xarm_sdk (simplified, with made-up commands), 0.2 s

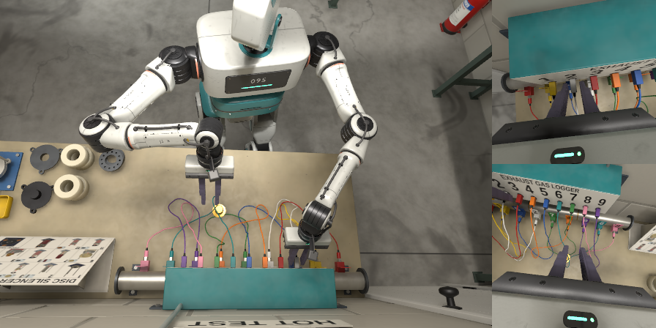R 465 -200 312, 44 -8 -89, -18 -98 0, 29. L 691 45 213, 42 -8 -90, -19 -98 0, 29. Base. Camera 654 -210 1214, -30 15 -94, 19 98 9
right.set_servo_cartesian([464.8, -200.4, 312.3, 180.0, -26.8, -10.6])
right.set_gripper_position(191)
left.set_servo_cartesian([691.4, 45.2, 213.3, 179.9, -25.4, -11.0])
left.set_gripper_position(191)
base.move(0.0, 0.0, 0.0)

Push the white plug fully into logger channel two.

right.set_servo_cartesian([464.9, -200.5, 312.2, 180.0, -26.9, -10.6])
left.set_servo_cartesian([690.7, 46.0, 215.3, 179.9, -25.3, -11.0])
